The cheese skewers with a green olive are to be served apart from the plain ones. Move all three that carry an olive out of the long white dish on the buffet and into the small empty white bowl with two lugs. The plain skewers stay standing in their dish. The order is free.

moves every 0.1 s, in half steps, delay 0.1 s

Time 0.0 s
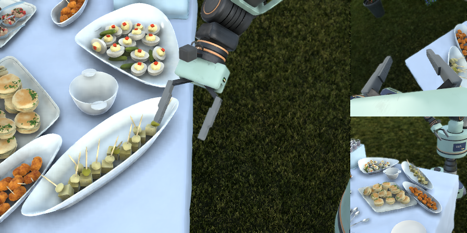C545 R503693435463560429411501547080e590591457

hold
R500504508502500500500
R497514521505500497500
R494532545513500493500
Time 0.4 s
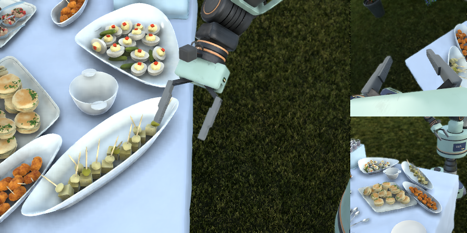C545 R503693436464561429411501547080e589591457

R489552568520502489489
R486568591528502487500
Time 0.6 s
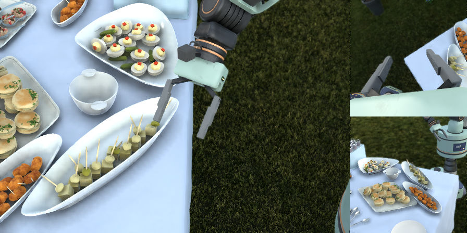C545 R503695438465563431411501547080e588592457

R483578604529502485485
R483582613531502485500
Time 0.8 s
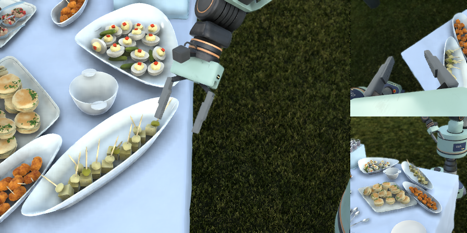C545 R501703448467571438412501547065e583596460

R483584615531502485484
R484582617531502485500
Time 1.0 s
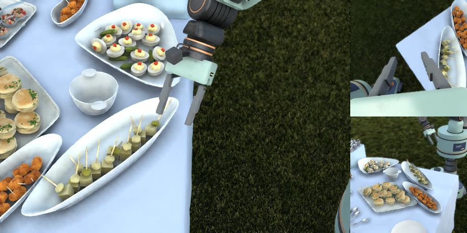C545 R500708455470576443412501548054e580597461

R484582617533502484489
R484582617533502484500
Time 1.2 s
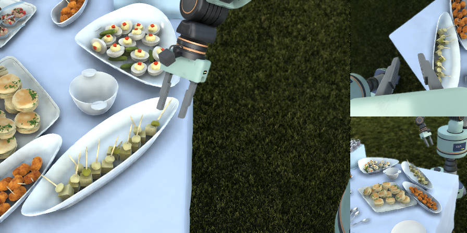C545 R498717468474584452412500548035e573604463

R483582615533502484500
R486582616533502484500
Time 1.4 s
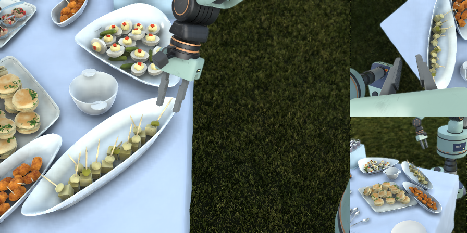C545 R497723476477588459413500549029e570606463

R484582617533502482500
R484580610533502484500
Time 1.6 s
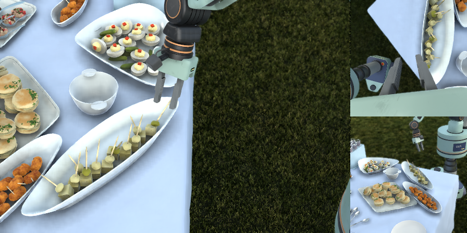C545 R495732488482594470413500549029e562615465

R487576604533502484500
R490566589530502487500
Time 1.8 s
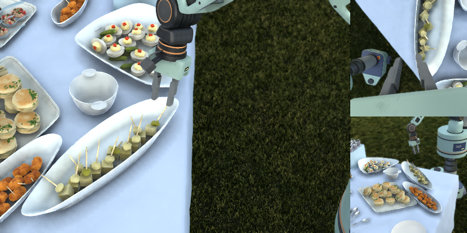C545 R494739498487597479413499549029e557621465

R492556574526502488500
R494544553521502491500
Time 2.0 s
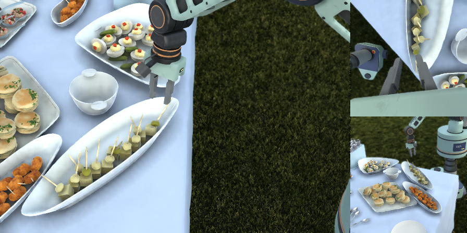C545 R493743504491599486413499550029e554624465

R496532534515502494500
R498520517
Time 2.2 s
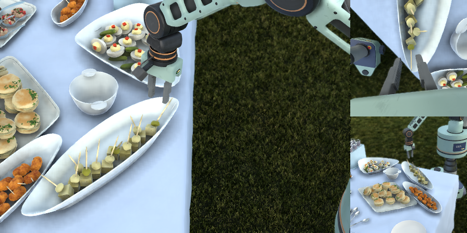C545 R492748510494600494413498550029e550630464

R499510506504500499500
hold
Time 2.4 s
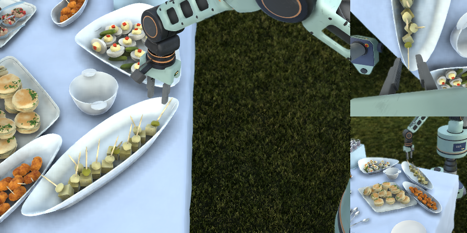C545 R492750512495600496414497550029e549631464

hold
hold
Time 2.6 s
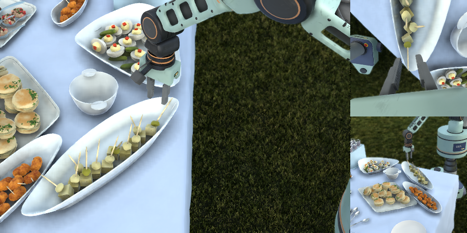C545 R492750512495600496414497550029e549632464

R500500500500500500497
R499508494
R495520487504502499500
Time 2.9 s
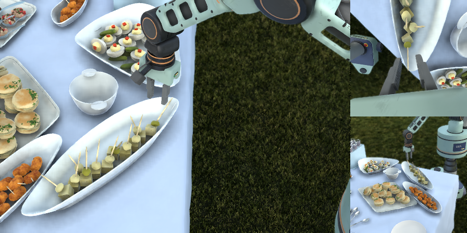C545 R492750512495600496414497550029e549632464

R494536485510504498500
R493548489514508499500
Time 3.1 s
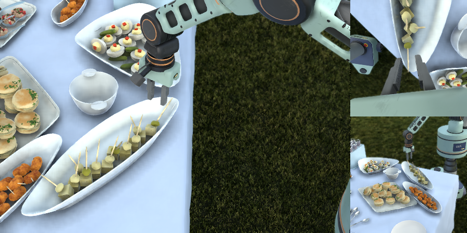C545 R491752511495600497414497550026e549632463

R497554495512506499500
R498552500
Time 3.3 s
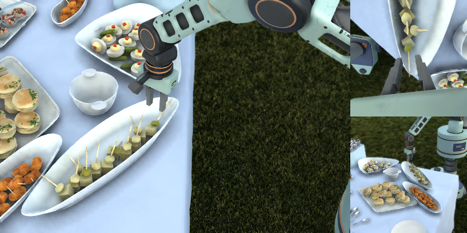C545 R491756510496600501415496552026e547635460

R499550502
R499544502
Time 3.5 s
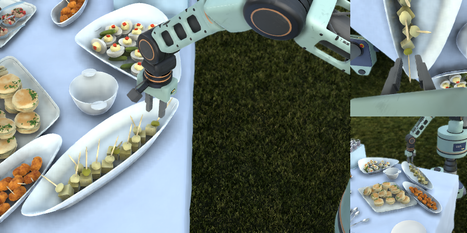C545 R491761510496600504415494553026e545638459

R499538502
R497532503
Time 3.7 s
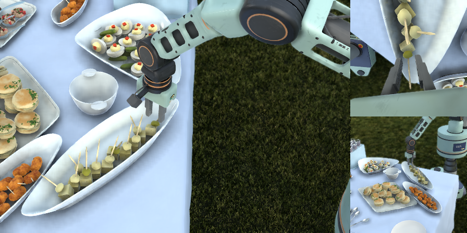C545 R490765510496600504415494553026e544640460

R495524503
R493518506
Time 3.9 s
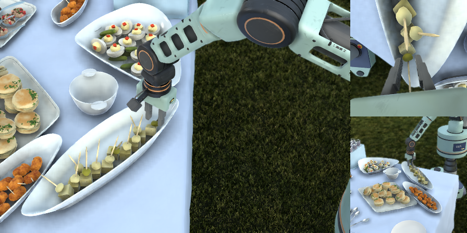C545 R490768510496600504415494553026e543643461

R493514504
R495510505
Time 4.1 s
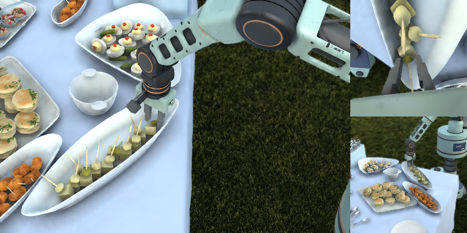C545 R489770510496600504415494553026e542645461

hold
hold
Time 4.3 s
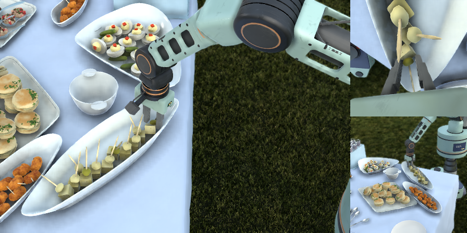C545 R489771511496600504415494553026e542646462

hold
hold
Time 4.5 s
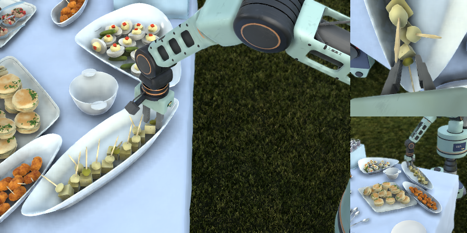C545 R489771511496600504415494553026e542646462

hold
R500500500
hold
R500502500
R500502500
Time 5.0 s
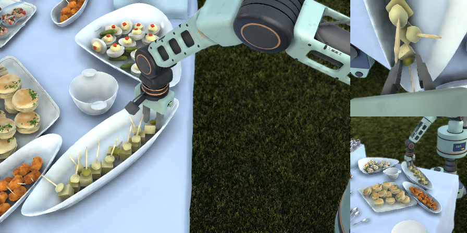C545 R489771511496600504415494553026e542646462

R500502500
R500502500
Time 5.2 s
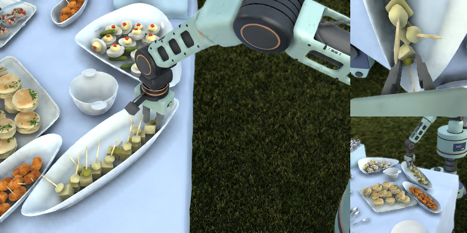C545 R489771511496600504415494553026e542646462

hold
R500504500
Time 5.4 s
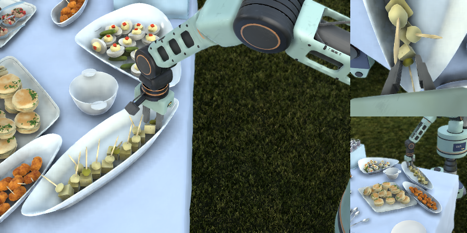C545 R489771511496600504415494553026e542646462

hold
R500500500500500500497
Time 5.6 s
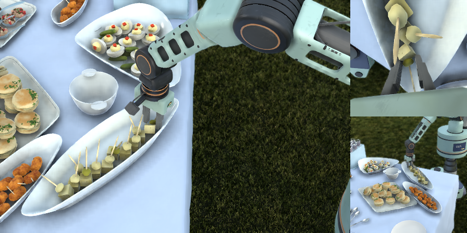C545 R489771511496600504415494553026e542646462

hold
hold
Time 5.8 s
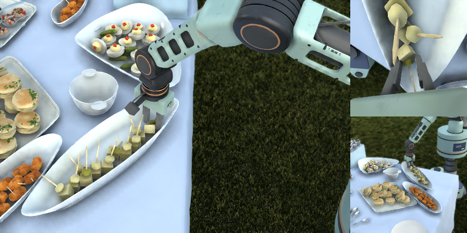C545 R489771511496600504415494553026e542646462

hold
hold
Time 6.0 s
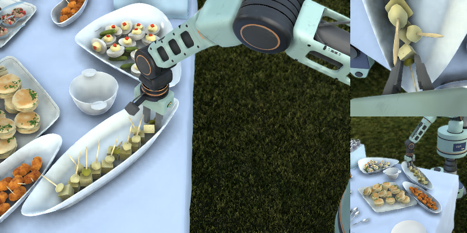C545 R489771511496600504415494553023e542646462

hold
R500498500500500500497
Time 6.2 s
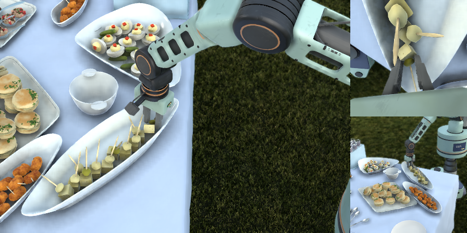C545 R489771511496600504415494553023e542646462

hold
hold
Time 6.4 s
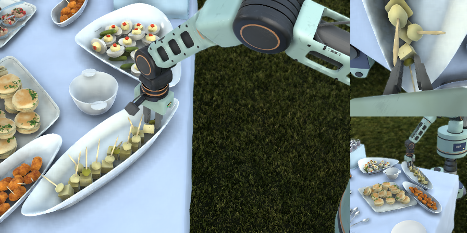C545 R489771511496600504415494553021e542646462

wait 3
R502498500
hold
hold
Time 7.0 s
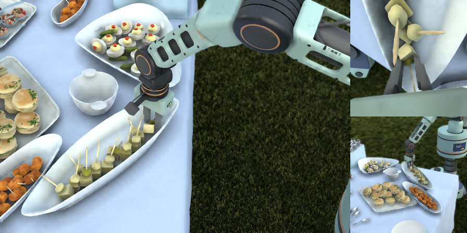C545 R489771511496600504415494553021e542646462

hold
hold
